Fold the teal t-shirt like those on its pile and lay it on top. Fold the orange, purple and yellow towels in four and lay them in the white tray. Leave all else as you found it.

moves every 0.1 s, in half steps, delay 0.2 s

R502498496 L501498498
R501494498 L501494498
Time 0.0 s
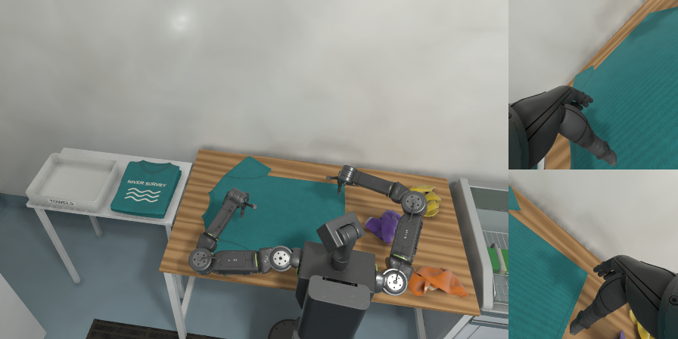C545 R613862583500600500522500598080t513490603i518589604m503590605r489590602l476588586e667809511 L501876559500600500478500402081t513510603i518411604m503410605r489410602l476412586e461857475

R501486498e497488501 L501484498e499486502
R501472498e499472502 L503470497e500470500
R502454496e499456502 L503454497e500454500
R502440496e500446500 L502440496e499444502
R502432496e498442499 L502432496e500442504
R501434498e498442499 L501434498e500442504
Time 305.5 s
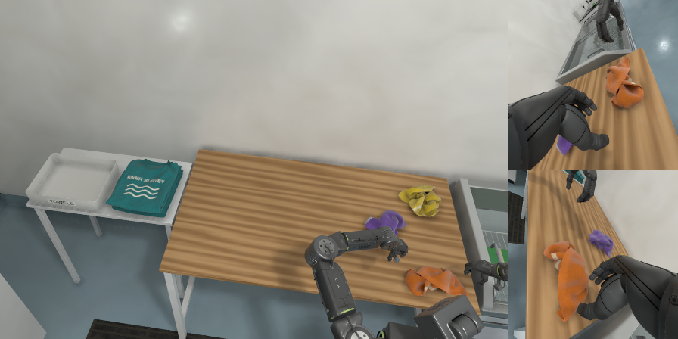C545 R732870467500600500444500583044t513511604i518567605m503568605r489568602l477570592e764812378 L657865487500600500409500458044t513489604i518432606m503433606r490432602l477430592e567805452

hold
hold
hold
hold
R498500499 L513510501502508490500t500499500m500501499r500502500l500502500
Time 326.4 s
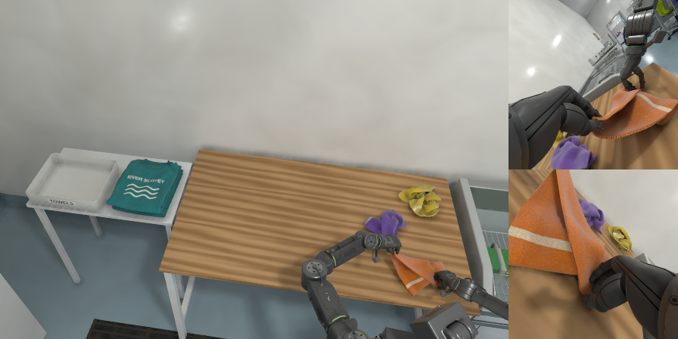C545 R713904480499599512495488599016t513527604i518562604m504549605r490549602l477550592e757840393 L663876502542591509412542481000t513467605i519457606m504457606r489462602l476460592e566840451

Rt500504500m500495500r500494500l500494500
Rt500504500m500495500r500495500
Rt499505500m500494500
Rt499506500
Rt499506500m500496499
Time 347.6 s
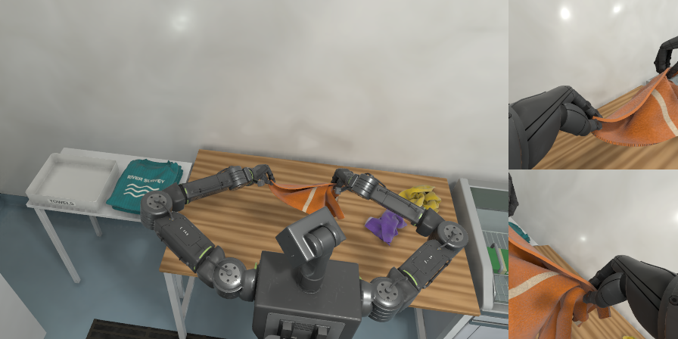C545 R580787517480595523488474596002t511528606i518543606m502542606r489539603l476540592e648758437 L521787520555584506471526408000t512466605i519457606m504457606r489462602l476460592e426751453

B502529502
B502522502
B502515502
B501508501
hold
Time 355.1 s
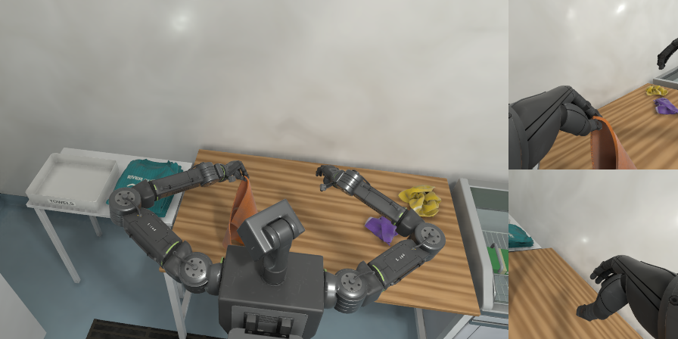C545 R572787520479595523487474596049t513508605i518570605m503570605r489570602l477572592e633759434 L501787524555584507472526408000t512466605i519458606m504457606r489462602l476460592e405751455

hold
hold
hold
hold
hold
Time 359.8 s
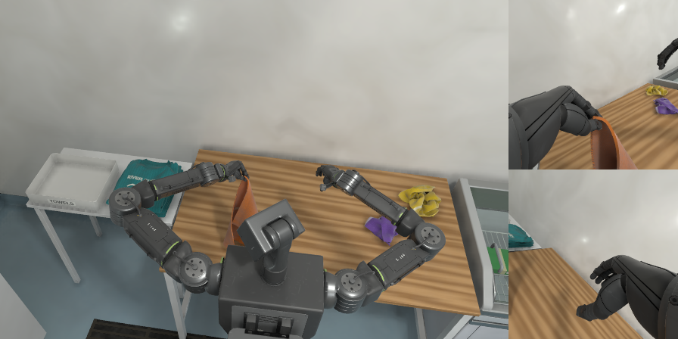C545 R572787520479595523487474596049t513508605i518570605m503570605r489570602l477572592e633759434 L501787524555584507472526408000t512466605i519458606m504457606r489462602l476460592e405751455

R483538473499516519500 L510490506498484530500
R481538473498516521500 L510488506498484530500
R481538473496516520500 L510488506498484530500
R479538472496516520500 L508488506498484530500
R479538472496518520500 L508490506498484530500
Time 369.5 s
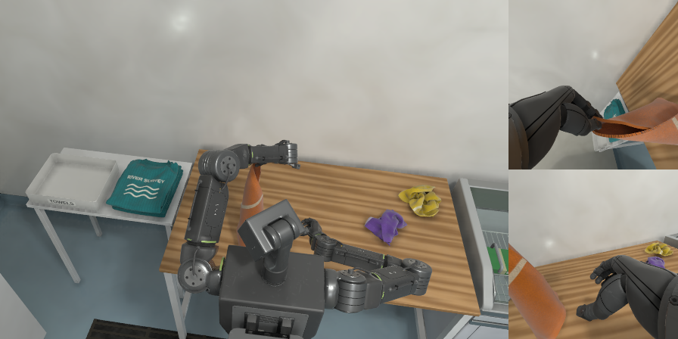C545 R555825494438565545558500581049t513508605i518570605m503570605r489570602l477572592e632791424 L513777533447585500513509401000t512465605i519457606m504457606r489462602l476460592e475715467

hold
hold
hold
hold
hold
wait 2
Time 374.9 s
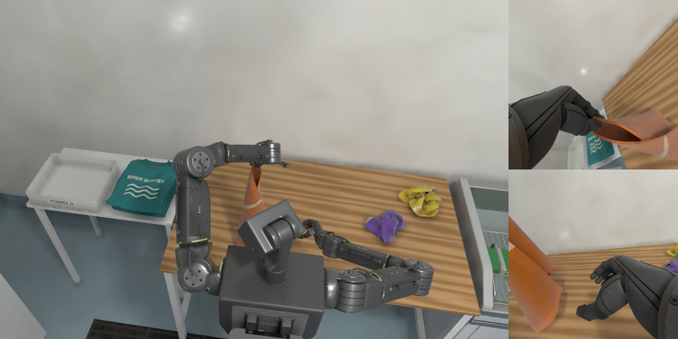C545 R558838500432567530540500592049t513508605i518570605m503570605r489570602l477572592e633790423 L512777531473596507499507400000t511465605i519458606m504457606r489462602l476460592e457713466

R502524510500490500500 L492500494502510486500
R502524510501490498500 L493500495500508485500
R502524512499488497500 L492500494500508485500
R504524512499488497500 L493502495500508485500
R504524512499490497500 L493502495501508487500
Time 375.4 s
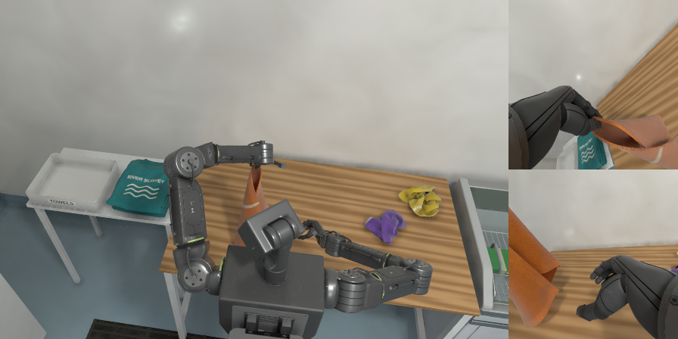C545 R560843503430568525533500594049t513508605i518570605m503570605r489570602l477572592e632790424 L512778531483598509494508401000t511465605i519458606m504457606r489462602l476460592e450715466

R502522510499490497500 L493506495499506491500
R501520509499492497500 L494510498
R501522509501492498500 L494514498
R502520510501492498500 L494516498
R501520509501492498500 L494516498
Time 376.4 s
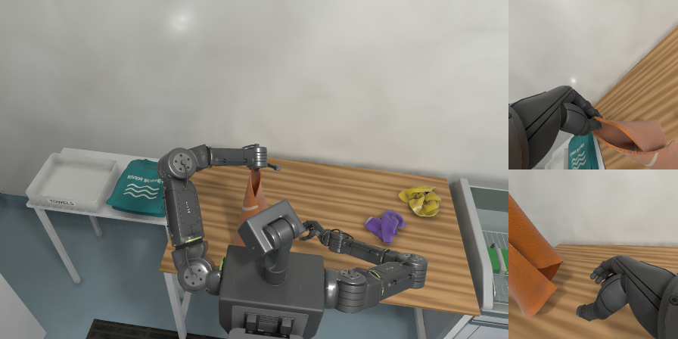C545 R562852507430570515520500598049t513508605i518570605m503570605r489570602l477572592e630789428 L512782530491599509490508401000t511465605i519458606m504457606r489462602l476460592e445717467

R501522509501492498500 L496516498
R502520510501492498500 L494516498
hold
R497508501
hold
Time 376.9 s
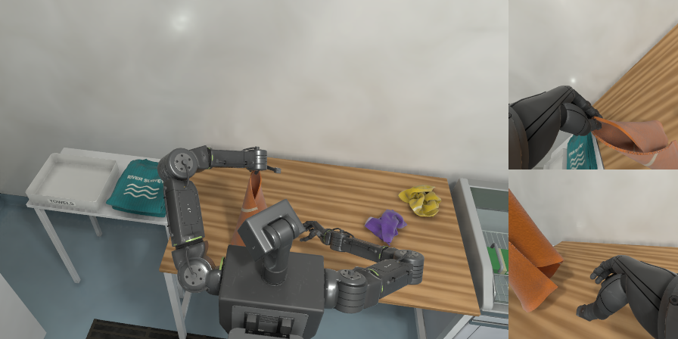C545 R562856509430570510514500599049t513508605i518570605m503570605r489570602l477572592e628789431 L512785530491599509490508401000t511465605i519458606m504457606r489462602l476460592e445719468

hold
hold
hold
hold
L494502500
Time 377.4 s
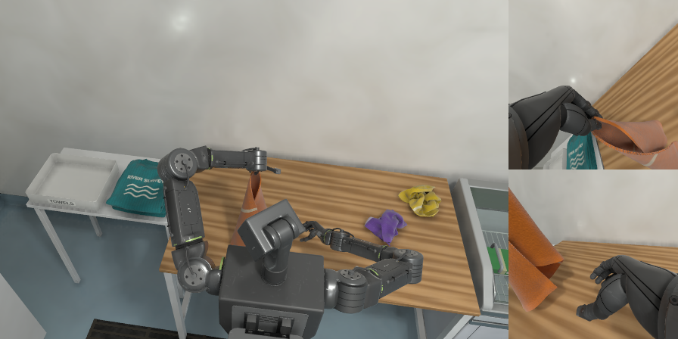C545 R562856509430571510514500599049t513508605i518570605m503570605r489570602l477572592e628789432 L512785530491599509490508401000t511465605i519458606m504457606r489462602l476460592e445719468

L492502499
L492502499
hold
hold
hold
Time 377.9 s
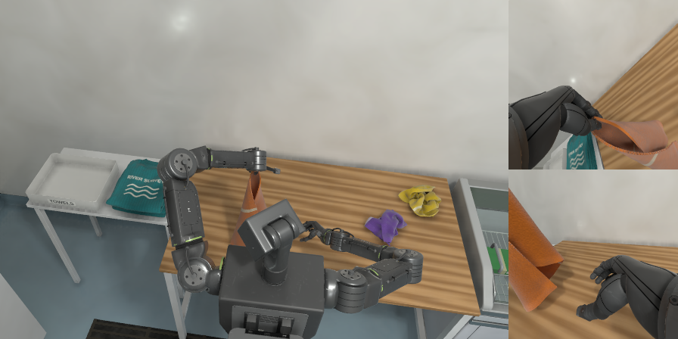C545 R562856509430571510514500599049t513508605i518570605m503570605r489570602l477572592e628789432 L512785530491599509490508401000t511465605i519458606m504457606r489462602l476460592e445719468

hold
hold
hold
hold
hold
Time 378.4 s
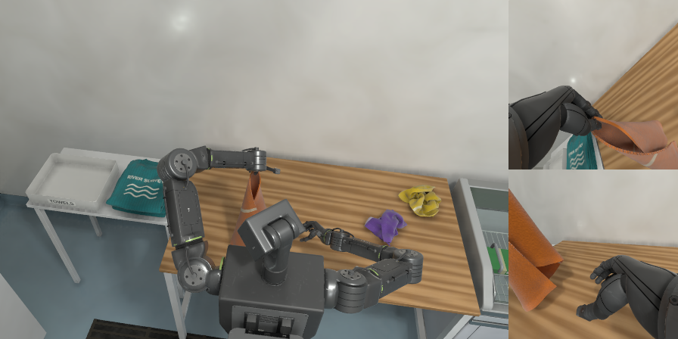C545 R562856509430571510514500599049t513508605i518570605m503570605r489570602l477572592e628789432 L511785530491599509490508401000t511465605i519458606m504457606r489462602l476460592e445719468

hold
hold
hold
hold
hold
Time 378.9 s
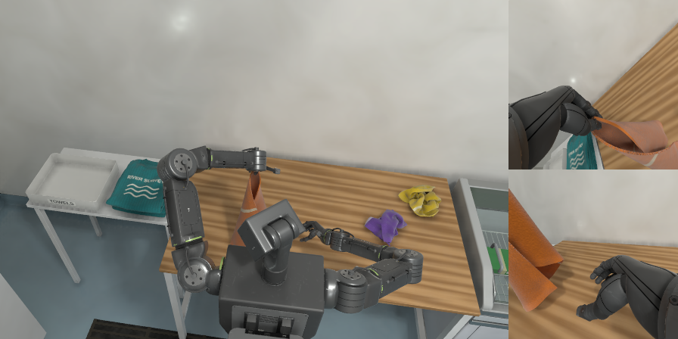C545 R562856509430571510514500599049t513508605i518570605m503570605r489570602l477572592e628789432 L511785530491599509490508401000t511465605i519458606m504457606r489462602l476460592e445719468

hold
hold
hold
hold
hold
hold
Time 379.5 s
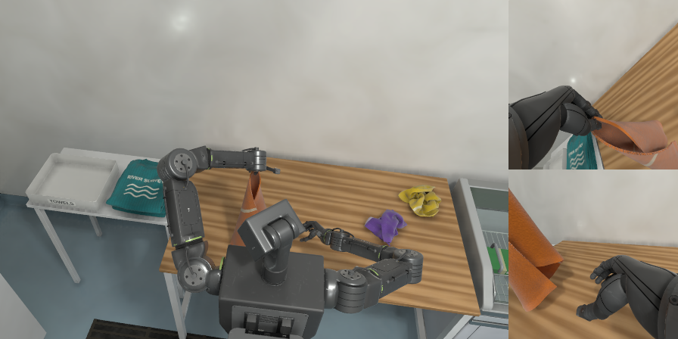C545 R562856509430571510514500599049t513508605i518570605m503570605r489570602l477572592e628789432 L511785530491599509490508401000t511465605i519458606m504457606r489462602l476460592e445719468

hold
hold
hold
hold
hold
hold
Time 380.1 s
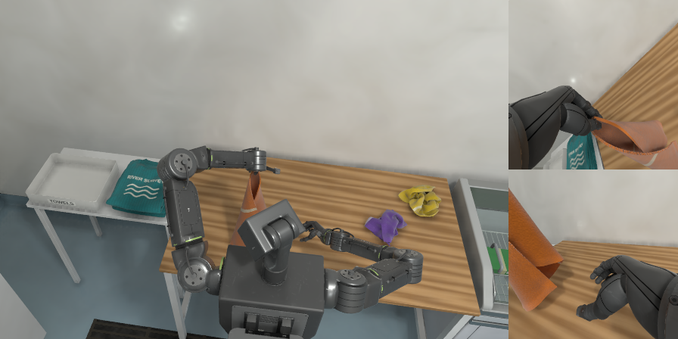C545 R562856509430571510514500599049t513508605i518570605m503570605r489570602l477572592e628789432 L511785530491599509490508401000t511465605i519458606m504457606r489462602l476460592e445719468

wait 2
R496506498 Le531508509
R496514498e507504494 Le530512506
R496524498e507514494 Le531518504
R496532498e508524492 L496498500e530520500
R497538497e508536490 Le531524498
R497544497e509542489 Le532528496
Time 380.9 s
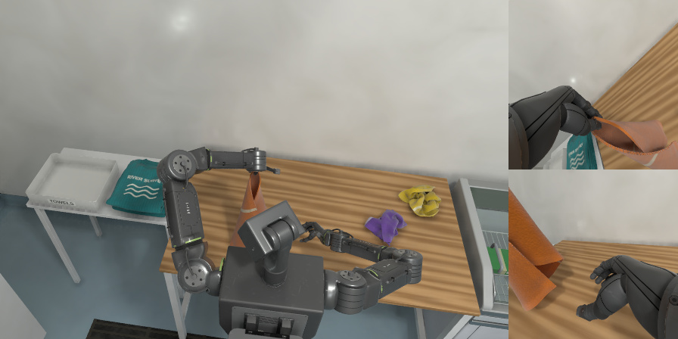C545 R562858509430571510514500599049t513508605i518570605m503570605r489570602l477572592e628790433 L511786530491599509490508401000t511465605i519458606m504457606r489462602l476460592e444721468

R497550497e509548489 Le533530494
R496552498e508550490 Le533532494
R498552499e506550490 L494500498e533534494
R498550499e506548490 L494500498e532532496
R496546498e506544490 Le534530497
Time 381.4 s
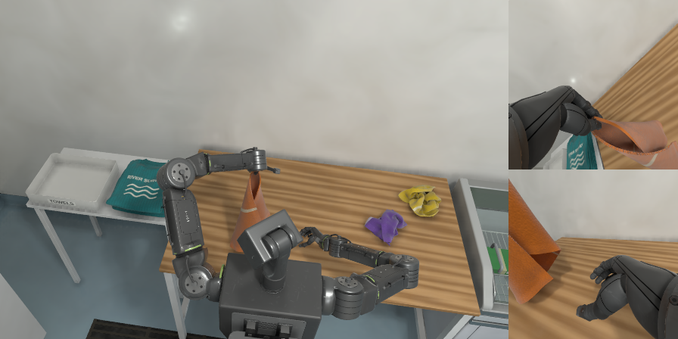C545 R562867509430571510514500599049t513508605i518570605m503570605r489570602l477572592e628799433 L512785530491599509490508401000t511465605i519458606m504457606r489462602l476460592e443727466

R496540498e506538490 Le535524499
R496532498e506530490 L494502498e536520502
R496522498e506520490 Le535512504
Re506510490
hold
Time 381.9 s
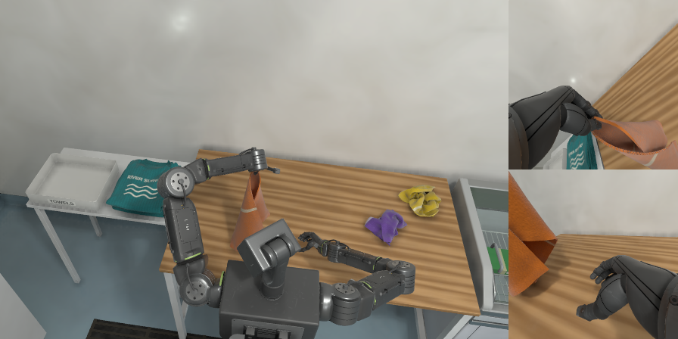C545 R562876509430571510514500599049t513508605i518570605m503570605r489570602l477572592e628808433 L511785530491599509490508401000t511465605i519458606m504457606r489462602l476460592e443733464

hold
R494500500500498500500i500501500m500501500r500501500l500501500
R479498513500490506500t500495500i500505501m500505500r500505500l501503500
R461496527499480513500i500505500
R447492539498472516500r500504500
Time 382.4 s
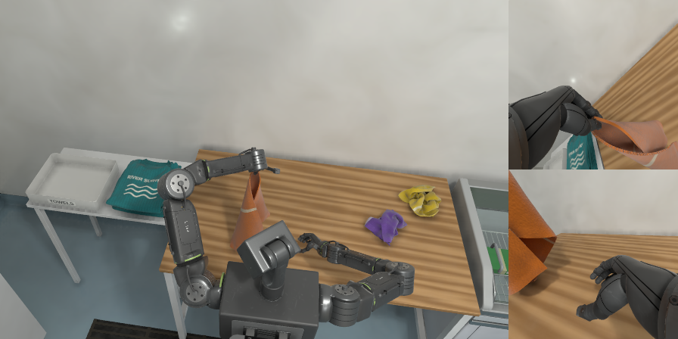C545 R562877509430571510514500599049t513508605i518570605m503570605r489570602l477572592e628809433 L511785530491599509490508401000t511465605i519458606m504457606r489462602l476460592e443734463

R440492544499468519500l500502499
R440490544499466519500
R438490544498468521500
R438488544498468521500
R438490544498468521500
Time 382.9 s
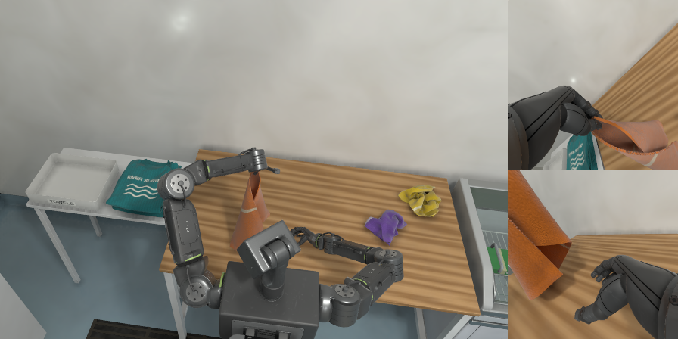C545 R553876516422562495495502600059t512504605i518575605m503575605r489575602l478575592e619807445 L511786531491599509490508401000t511465605i519458606m504457606r489462602l476460592e443734463

R438490546499468519500
R439490542499468519500l499503499
R454492528499478513500
hold
R489498500499496502500
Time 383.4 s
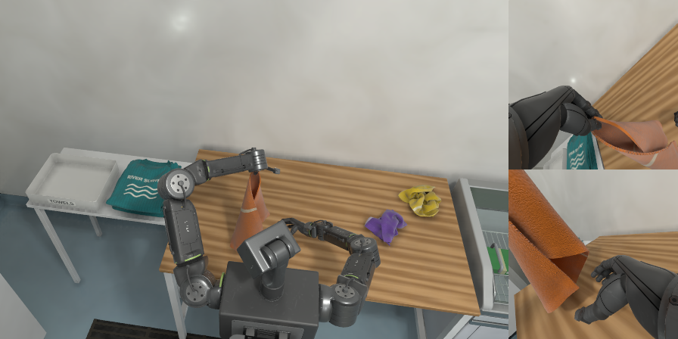C545 R540874525417550475472501596059t512503605i518575605m503575605r489575602l478574592e601810457 L511785530491599509490508401000t511465605i519458606m504457606r489462602l476460592e443734463

hold
hold
hold
R496500498
hold
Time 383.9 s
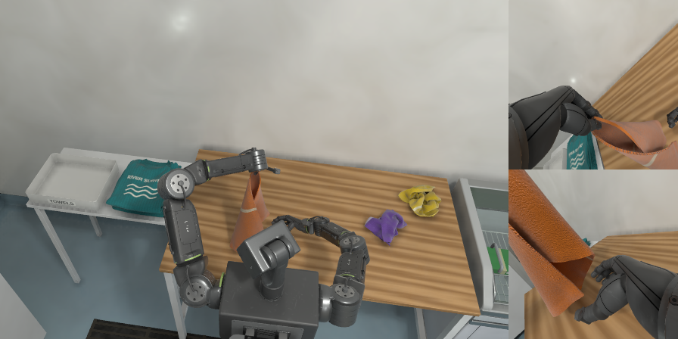C545 R538873527417547471467501594059t512503605i518575605m503575605r489575602l477575592e595812459 L512785530491599509490508401000t511465605i519458606m504457606r489462602l476460592e443734463

hold
hold
hold
hold
hold
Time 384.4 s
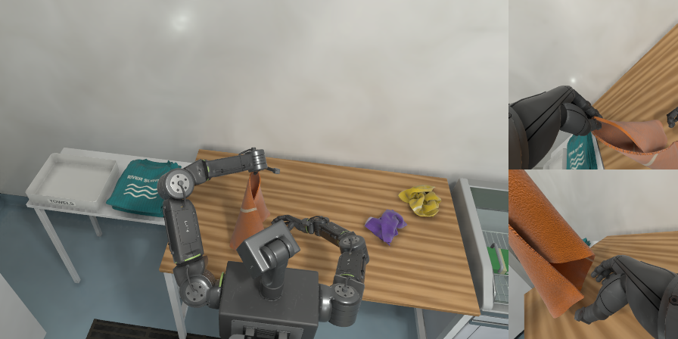C545 R537873527417547471467501594059t512503605i518575605m503575605r489575602l477575592e594812459 L511786530491599509490508401000t511465605i519458606m504457606r489462602l476460592e443734463

hold
hold
hold
hold
hold
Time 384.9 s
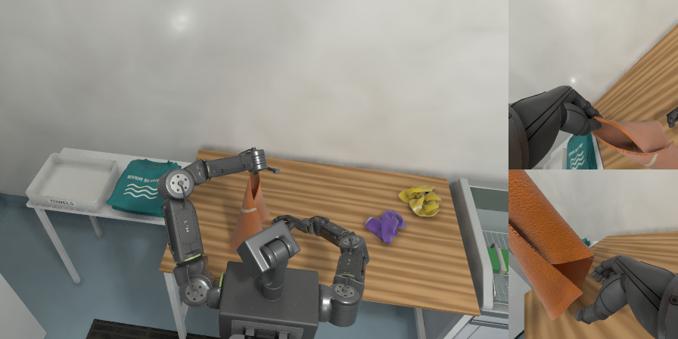C545 R538873527417547471467501594059t512503605i518575605m503575605r489575602l477575592e594812459 L511786531491599509490508401000t511465605i519458606m504457606r489462602l476460592e443734463

hold
hold
R485506494
R473512493
R463516491
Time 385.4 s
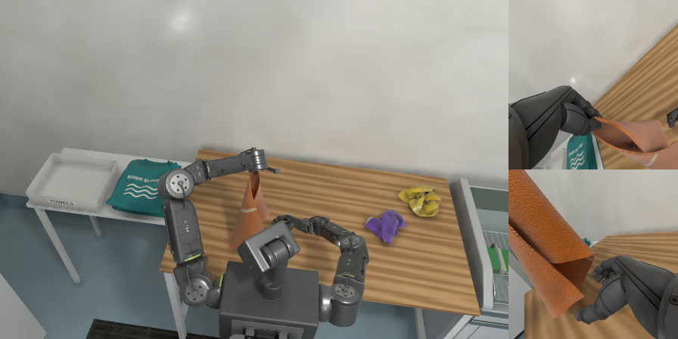C545 R538873527417547471467501594059t512503605i518575605m503575605r489575602l477575592e594812459 L511786530491599509490508401000t511465605i519458606m504457606r489462602l476460592e443734463

R461518490
R461518490
R459520489
R461520490
R461520490
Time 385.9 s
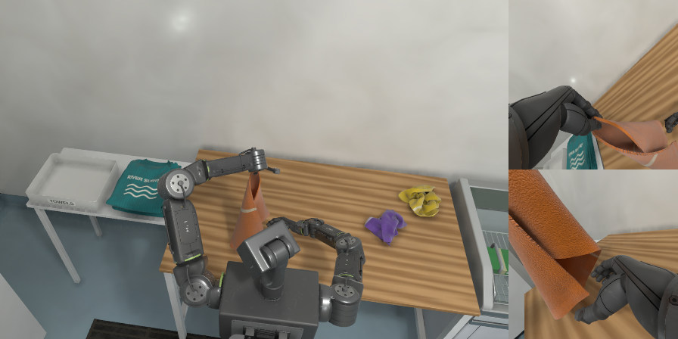C545 R531876526417547470467501594059t512503605i518575605m503575605r489575602l477575592e591814460 L511786530491599509490508401000t511465605i519458606m504457606r489462602l476460592e443734463

R459520489
R462518488
R471512492
hold
R493504497
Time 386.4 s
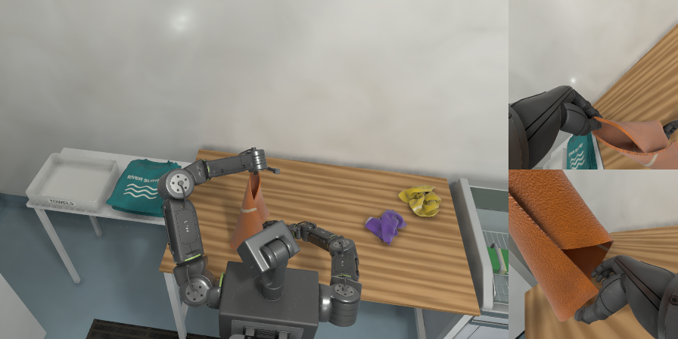C545 R524880524417547470467501594059t512503605i518575605m503575605r489575602l477575592e586817459 L511786530491599509490508401000t511465605i519458606m504457606r489462602l476460592e443734463

hold
hold
hold
hold
hold
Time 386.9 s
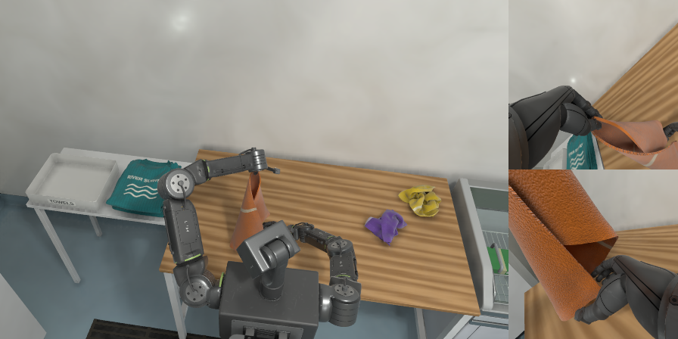C545 R522881524417547471467501594059t512503605i518575605m503575605r489575602l477575592e585818459 L511786530491599509490508401000t511465605i519458606m504457606r489462602l476460592e443734463

R497498497
hold
hold
hold
hold
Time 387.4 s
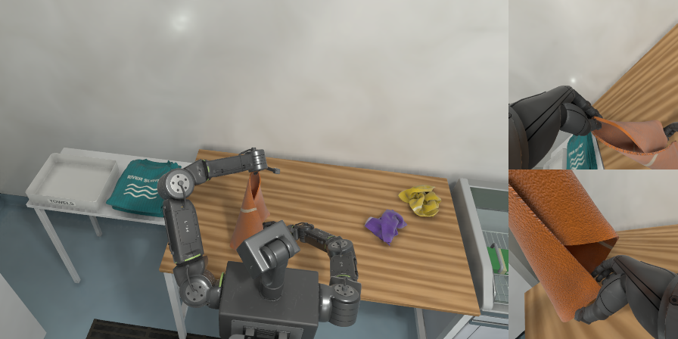C545 R522881524417547471467501594059t512503605i518575605m503575605r489575602l477575592e585818459 L511786530491599509490508401000t511465605i519458606m504457606r489462602l476460592e443734463

Rt500502500i500496500m500497500r500497500l500497500
Rt500503500i500494500m500495500r500495500l500496500
Rl500497500
Rt500503500i500494500m500495500r500495500l499500499
Rt500503500i500495500m500495500r500495500l499502499
Rt500503500i500495500m500495500r500495500l499502498
Rt500504500i500495500m500495500r500495500l499507498
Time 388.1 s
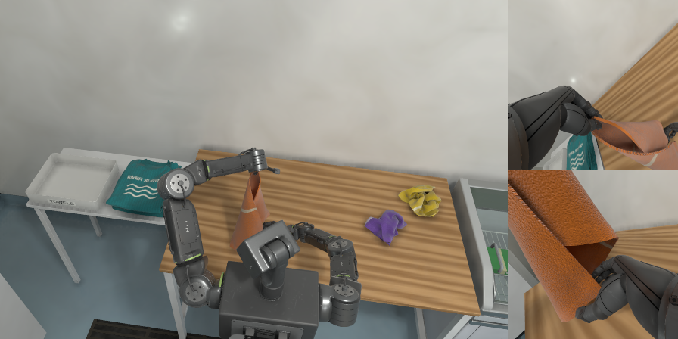C545 R522881524417547471467501594051t513506605i518569605m503570605r489570602l478568593e585818459 L511786530491599509490508401000t511465605i519458606m504457606r489462602l476460592e443734463

Ri500495500m500495500r500495500
Rt500504500i500496500m500495500r500495500
Rt500505500i500496500m500495500r500495500
Ri500496500m500495500r500495500
Rt500505500i500496500m500495500r500495500
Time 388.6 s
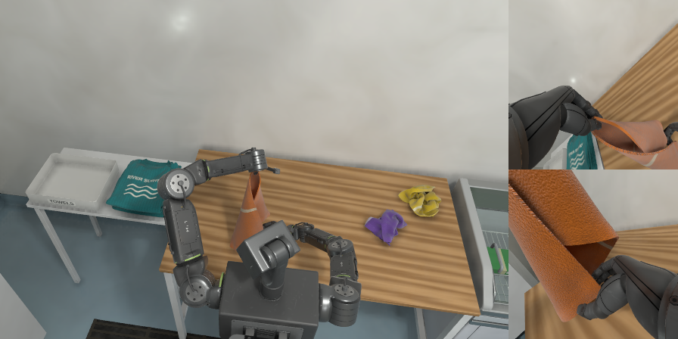C545 R522881524417547471467501594038t513511605i517561605m503562605r489563602l477575592e585818459 L511786530491599509490508401000t511465605i519458606m504457606r489462602l476460592e443734463

Rt500505500i500496500m500495500r500495500
Rt500505500i500496500m500494500r500495500
Rt500505500i500496500m500494500r500495500
Rt500505500i500496500m500494500r500495500
Rt500506499i500496500m500494499r500495500
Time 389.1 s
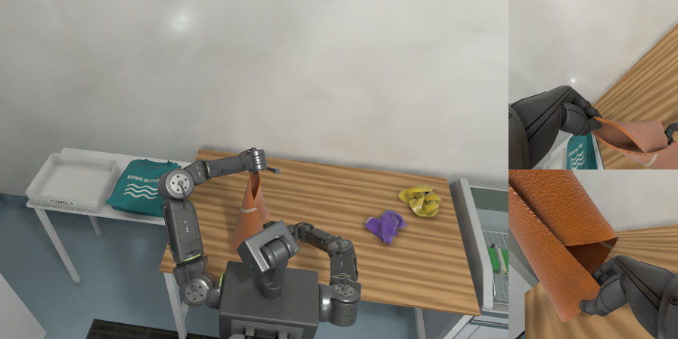C545 R522881524417547471467501594025t513518605i517555605m503555606r489555602l477575591e585818459 L511786530491599509490508401000t511465605i519458606m504457606r489462602l476460592e443734463

Rt500506499i500496500m500494499r500495500
Rt500505500i500496500m500495500r500495500
Ri500495500m500496500r500494500
Rt500503500i500495500m500496500r500494500
Rt500505500i500495500m500495500r500494500
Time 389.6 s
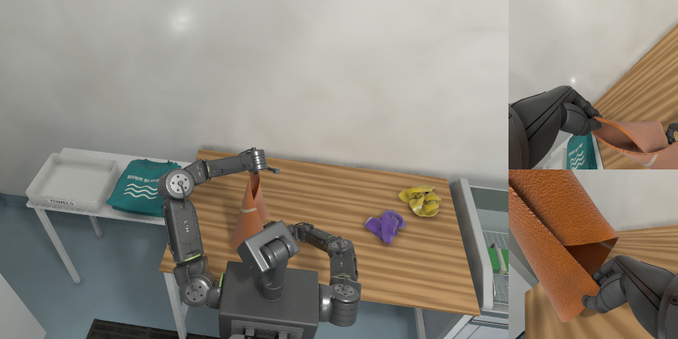C545 R522881524417547471467501594010t513525604i517550605m503546605r490548602l477575591e585818459 L511786530491599509490508401000t511465605i519458606m504457606r489462602l476460592e443734463

Ri500495500m500495500r500494500
Rt500504500i500495499m500495500
Rt500506500i500494499
Ri500494498
Rt500504499i500498500l500499500
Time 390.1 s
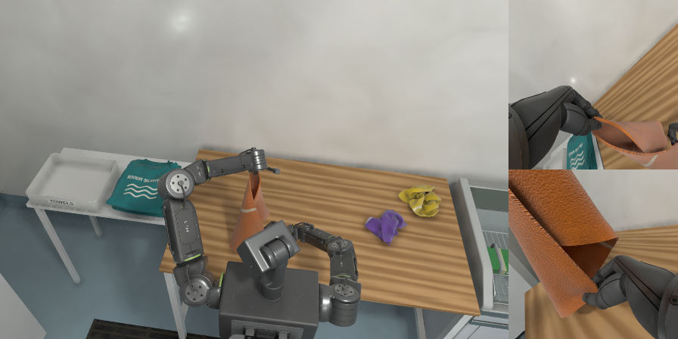C545 R522881524417547471467501594001t513529605i518544606m503541606r489540603l477575591e585818459 L511786530491599509490508401000t511465605i519458606m504457606r489462602l476460592e443734463

Rt501518493i499491496m501494497
Rt503529486i498484493m502491495l500498501
Rt505536481i497481491m502490494l500497501
Rl500498501
Rl501500500
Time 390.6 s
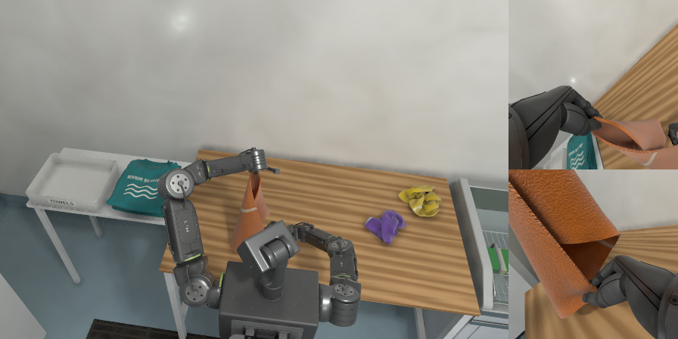C545 R522881524417547471467501594000t513529605i518542605m503538606r489538603l477574592e585818459 L511786530491599509490508401000t511465605i519458606m504457606r489462602l476460592e443734463

Rl500501500
Rl500501500
hold
hold
hold
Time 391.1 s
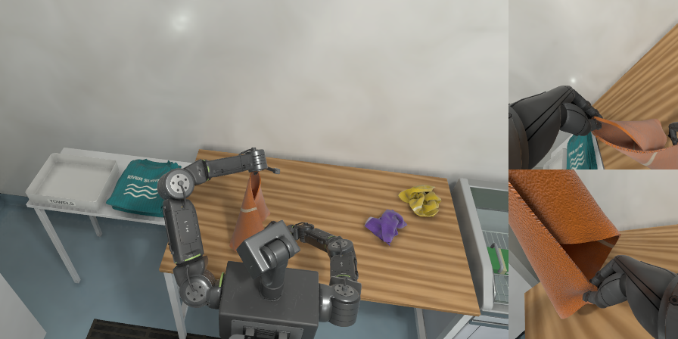C545 R522881524417547471467501594000t513530605i519542605m502538605r490538602l477573592e585818459 L511786530491599509490508401000t511465605i519458606m504457606r489462602l476460592e443734463

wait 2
R515496491503504493500 L486502496495496491500
R530492486504506486500 L474502496488494482500
R544488482506508481500 L466502494482492475500
R550484480507508479500 L459504494481490473500
R552480478507510477500 L457506495479490472500
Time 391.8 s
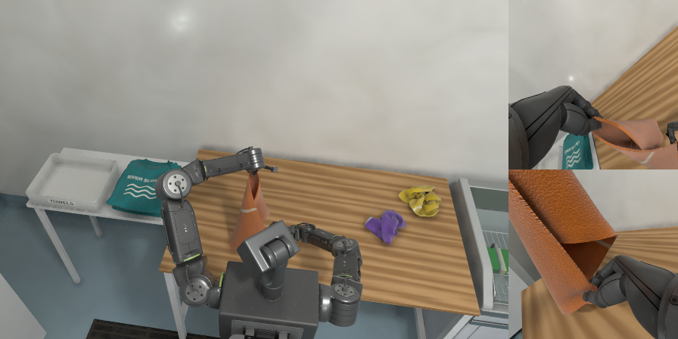C545 R525880523418551473469501595000t513530605i519542605m502538605r490538602l477573592e589816459 L510786530496600505492505400000t511465604i519458606m504457606r489462602l476460592e441735463

R553478477506510476500 L454510496479490472500
R555476477506510476500 L454514496479490472500
R557474478506508476500 L452516495479490472500
R559470479507508477500 L450522494479490472500
R560466480507508477500 L450524496479490472500e480524502
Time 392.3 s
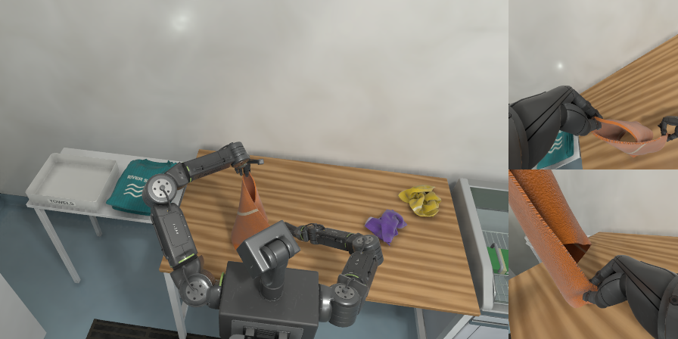C545 R537876519426565481476501597000t513530605i519542605m502538605r490538602l477573592e605806456 L502787529516598491499491400000t511465604i519458606m504457606r489462602l476460592e430741463

R560462480506510476500 L450530496479490472500
R560458480505510478500 L450532496478490474500
R558454481505510478500 L450538494478490474500
R557450483506508476500 L451542493479490472500
R555448482506508476500 L453544493479490472500
